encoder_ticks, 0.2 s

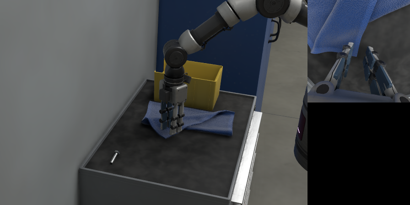R joints -20 58 72 1 51 -37, 584 209 49, -1 1 -100, -84 54 1, 32. Torso joints 209. Camera 254 1658 918, 23 -85 -47, -96 -28 4
1816,2712,2863,2057,2623,1624,32,209

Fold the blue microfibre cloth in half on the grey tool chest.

1814,2720,2866,2048,2609,1612,32,209
